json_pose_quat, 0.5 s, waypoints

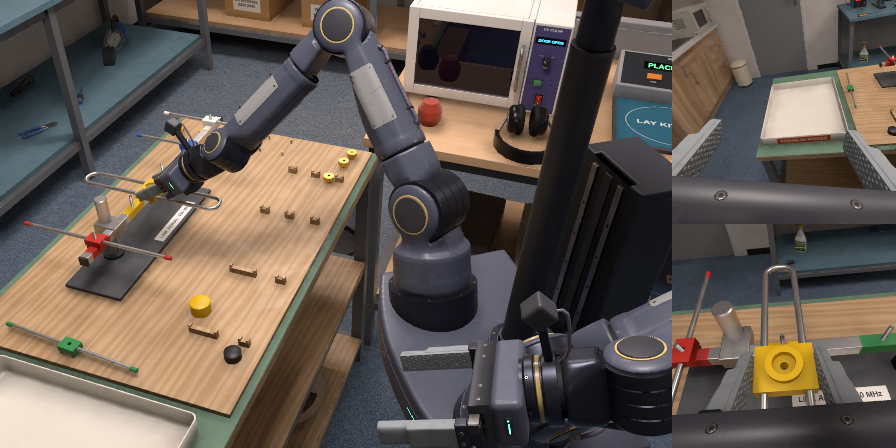R 522 -547 176, 68 -48 -56, -57 -82 0, 53. L 295 255 422, 84 -44 -31, -52 -81 -27, 110. Base. Camera 484 637 972, -23 -75 -62, -96 28 1
{"right": {"position": [0.522, -0.547, 0.176], "rotation": [0.143, 0.843, -0.266, 0.446], "gripper": 0.053}, "left": {"position": [0.295, 0.255, 0.422], "rotation": [0.058, 0.751, -0.302, 0.585], "gripper": 0.110}, "base": [0.000, 0.000, 0.000]}

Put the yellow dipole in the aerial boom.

{"right": {"position": [0.542, -0.560, 0.176], "rotation": [0.143, 0.842, -0.266, 0.446], "gripper": 0.044}}
